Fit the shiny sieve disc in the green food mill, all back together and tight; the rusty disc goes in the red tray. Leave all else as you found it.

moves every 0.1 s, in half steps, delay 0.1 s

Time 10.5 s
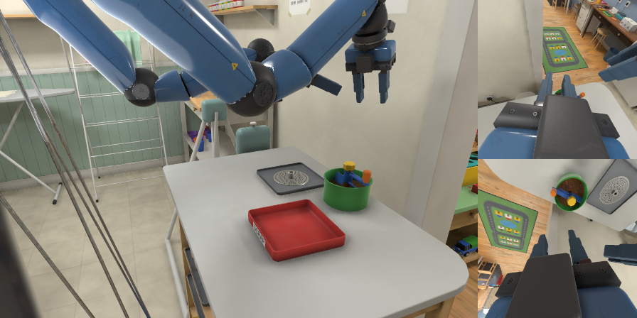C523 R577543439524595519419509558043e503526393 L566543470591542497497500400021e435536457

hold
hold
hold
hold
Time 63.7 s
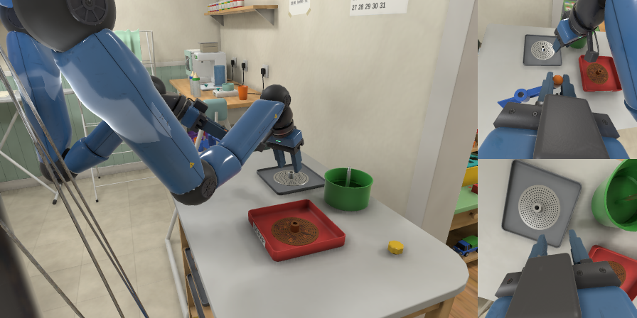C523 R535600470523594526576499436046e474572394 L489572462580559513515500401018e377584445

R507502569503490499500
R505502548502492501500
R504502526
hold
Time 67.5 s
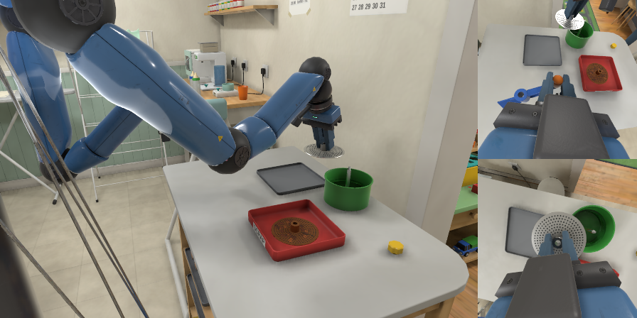C523 R563582464526593524567501425021e493559401 L489572462580559512515500401018e377584445

R558498436498516499500
R551506443501514498500
R531520463501508498500
R511528485
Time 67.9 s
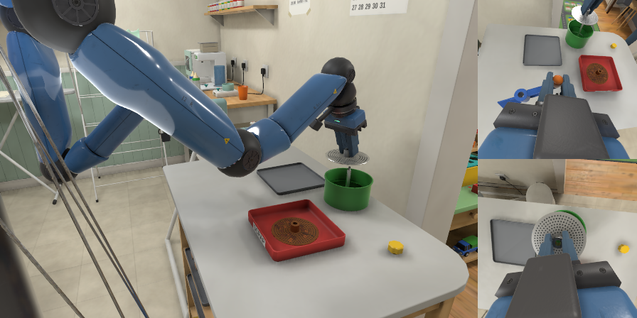C523 R574583453529593522559500419021e497559397 L489572462580559512515500401018e377584445

R502520496
R500506500
hold
hold
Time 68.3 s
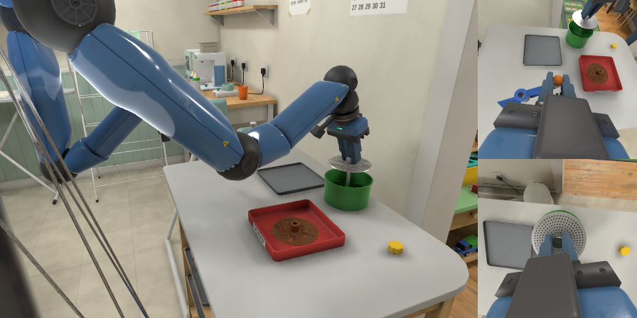C523 R574587452529593521559500419021e497560396 L489572462580559512515500401018e377584445

R500512500
R502524501
R500528500
R500524500
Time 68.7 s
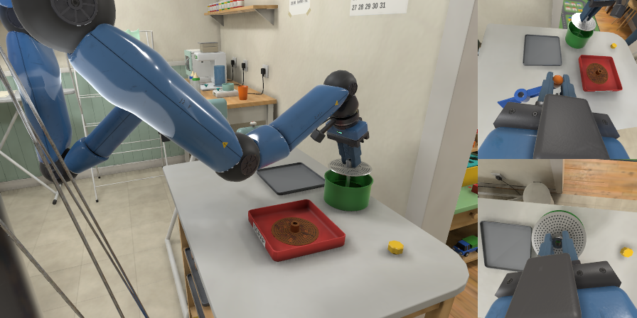C523 R575590452529593521559500419021e496560395 L489572462580559512515500401018e377584445

R498514499
R498504499
hold
hold
R500516500
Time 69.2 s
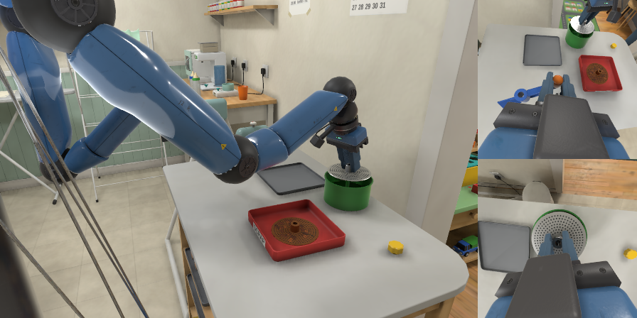C523 R575593452529593521559500419021e495561395 L489572462580559512515500401018e377584445

R500536500
R498544499
R500542500
R500534500
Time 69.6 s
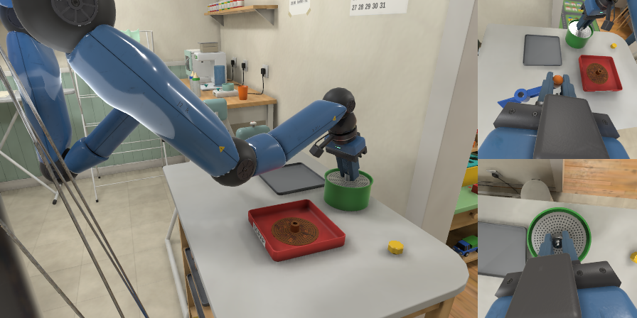C523 R575601452529593521559500419021e494562394 L489572462580559512515500401018e377584445

R498524499
R498512499
hold
hold
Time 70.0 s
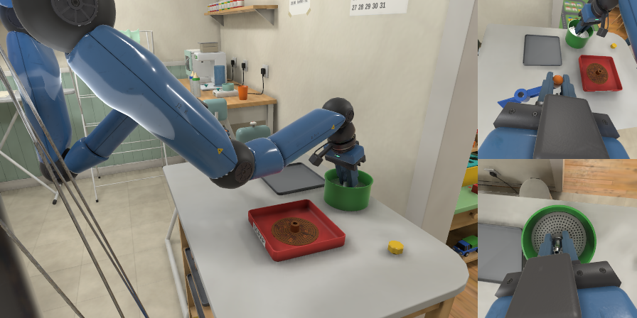C523 R575606452529593521559500419021e493563393 L489572462580559512515500401018e377584445

R500500500500502500527
hold
hold
hold
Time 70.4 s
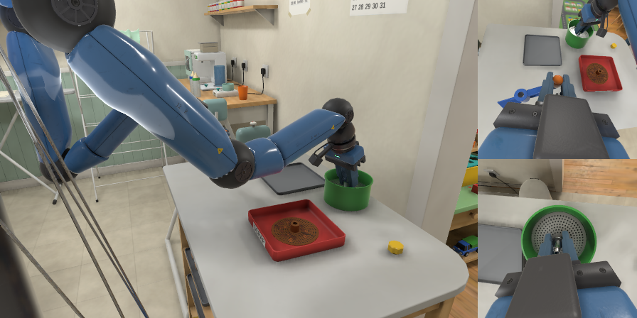C523 R575606452529593521558500419028e494563393 L489572462580559512515500401018e377584445

hold
hold
R499496497 L505498498
R497476497 L533498490500502500500
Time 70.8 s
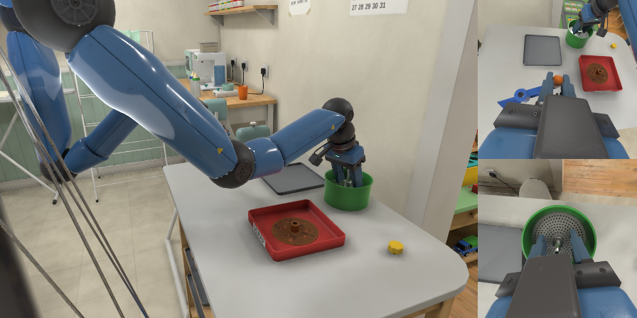C523 R575606452529593521558500419048e493563393 L489572462580559512515500401018e377584445

R495452496 L563500481500504500500
R495436496 L585500476502506501500
R494430493499498502500 L596498470500506500500
R497430481497496503500 L601496468500506500500
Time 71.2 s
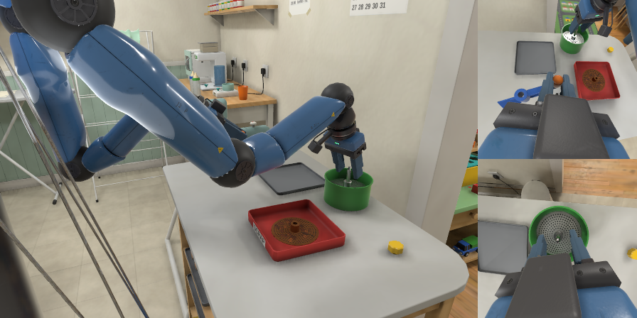C523 R573595451529593521559500419048e494563394 L504572458580559510512501401018e389584446

R501436463494494504500 L601496468500508500500
R509462434491486507500 L600496469500508500500
R515490411485480509500 L600496469500508500500
R521510402484478513500 L603496468500506500500
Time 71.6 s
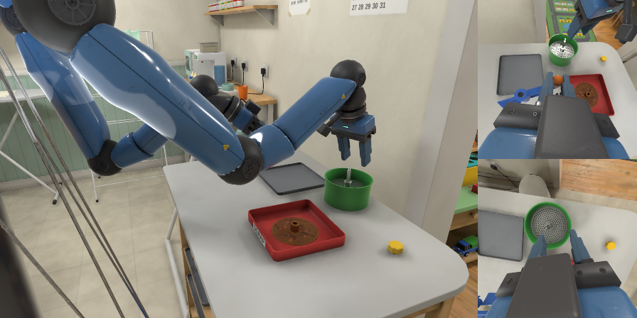C523 R574584440524595518565498424048e498561392 L526572451580559506507500400018e409580446

R520522404486478513500 L604498467500506500500
R517532409486480511500 L601498468500508500500
R517540416486482511500 L600496469500508500500
R515544419487482510500 L600494469499506497500
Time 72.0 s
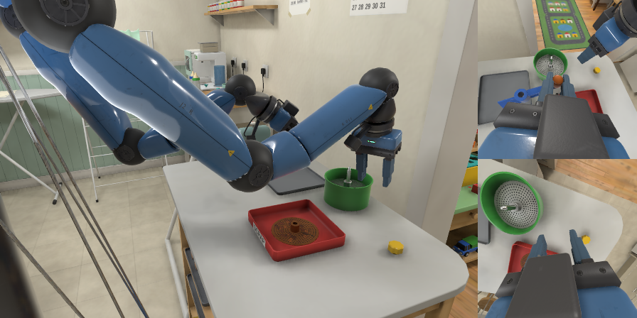C523 R579590420513599510577496436048e502560385 L549571444580560502502501400018e427572445

R515546421489482510500 L600496469499506497500
R515548421491482511500 L600498469500508500500
R515544426492482509500 L598498470500508500500
R512538438492486508500 L580512476
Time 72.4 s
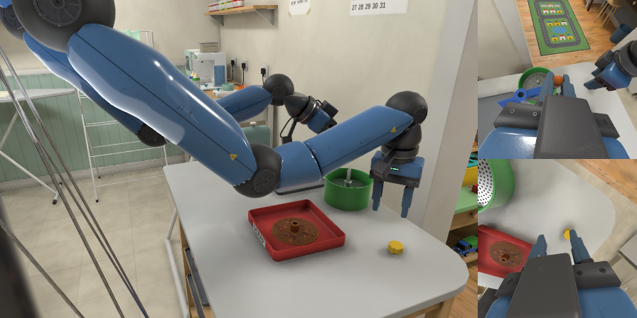C523 R582600403504600504585499447048e505560378 L572571438581559497496500400018e445559443

R509528454493490506500 L555526484501504498500
R504514476 L526534491
R498502495499498502500 L504532500
L497520503
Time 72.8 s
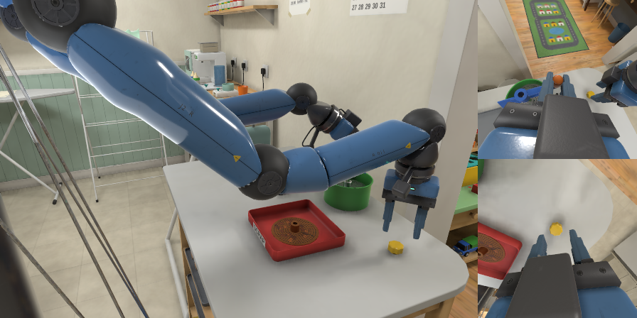C523 R584606394500600500588500453048e508559375 L582577434581559495494501400018e455547442

hold
hold
hold
R500518500 L501514498
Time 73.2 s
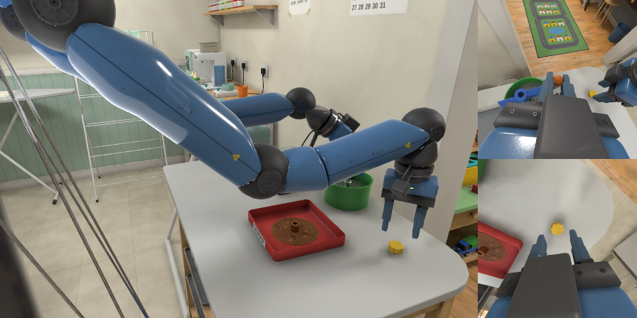C523 R584605394500600500588501453048e508558375 L582578435581559495494501400018e454548442

R498538499 L501526498
R497544501498500499500 L501530498
R497542501 L500528500
R498534499 L498516499
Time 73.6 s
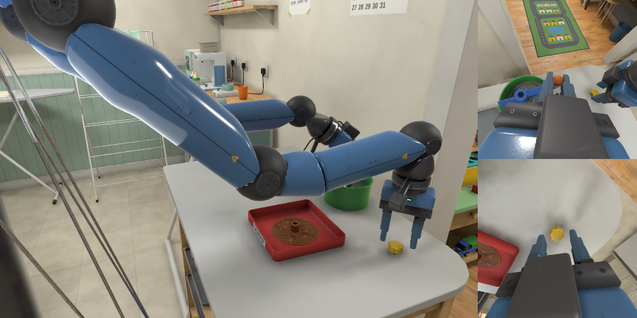C523 R584614395500600500588500453048e507559375 L582585434581559496494501400018e455547442

R498526499
R500512500
hold
R500498500
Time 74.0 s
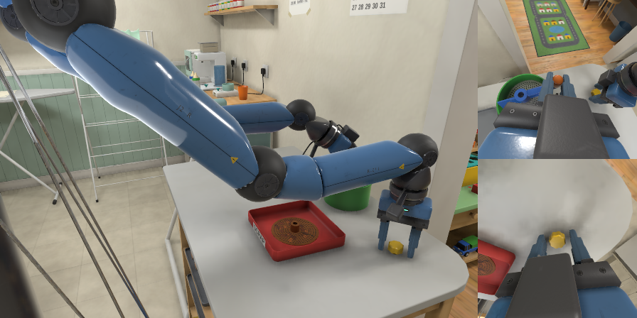C523 R584618394500600500588500453048e506560375 L582585434581559496494501400018e455547442

hold
L500502500
L500512500
L500524500
L500530500
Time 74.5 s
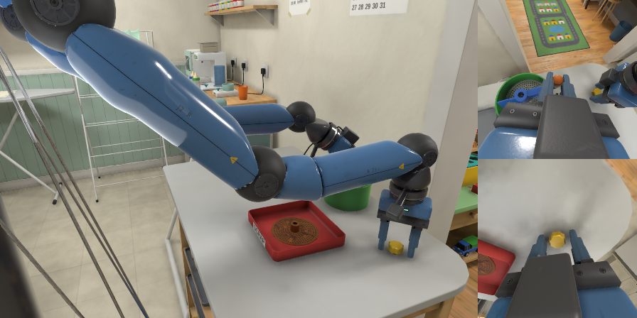C523 R584618394500600500588500453048e506560375 L582587434581559496494501400018e455547441

L500526500
L498514499
L498504499
hold
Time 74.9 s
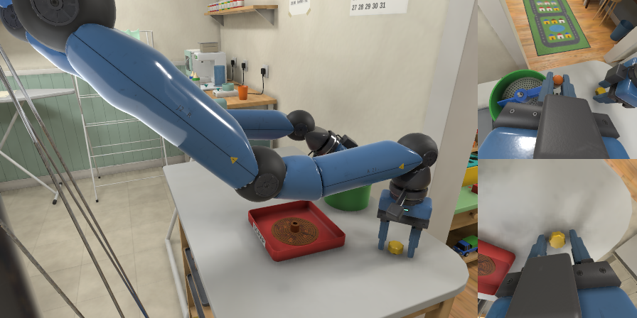C523 R584618394500600500588500453048e506560375 L582592434581559496494501400018e455546441

hold
R500500500500500500460 L500502500497500501510
R500500500500500500460
R500498500500500500460
L500502500500500500500
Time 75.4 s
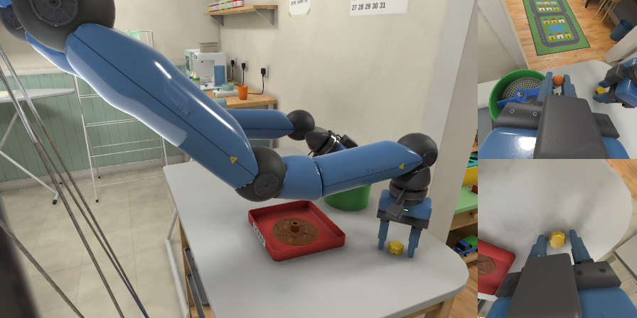C523 R584618394500600500588500453044e506560375 L582592434581559495494500400028e455546442

R500500500500500500463 L500498500
hold
R499488502502500496500 L491490500
R499466506502500494500 L478474501
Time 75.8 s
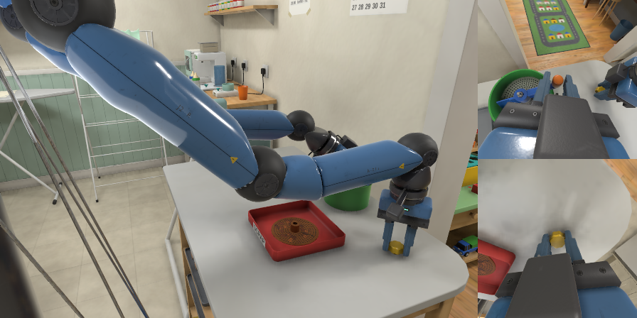C523 R584617395501600500588499453030e506560375 L581591434581559495494500400028e454548442

R499442513502500490500 L465462511501498498500
R500424515504500486500 L457456523500498496500
R498420521504498486500 L464466548500496491500
R497420527503498488500 L483486573499494487500
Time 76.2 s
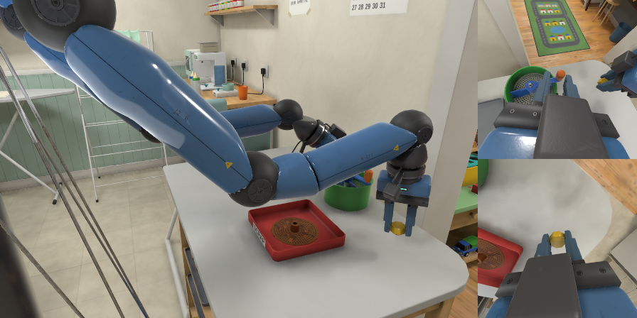C523 R584604397509600502588493453030e504562375 L574584438582557496495500400028e447556443

R496426540504496491500 L498502591500494485500
R495436557503492493500 L504506597500492485500
R491450572502488494500 L505514589500492485500
R485462581501486498500 L506530572499494487500
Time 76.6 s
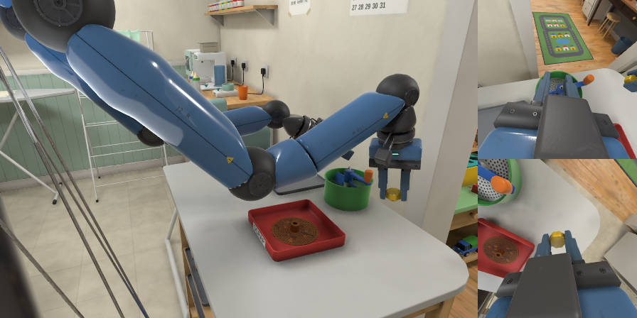C523 R583589408516599505590488457030e503561379 L573584458588547501501500400028e442561450

R483470584500484500500 L508546547500496491500
R485474585500484500500 L513556521
R484482582499482502500 L513554506501500498500
R485490581498482506500 L509542500
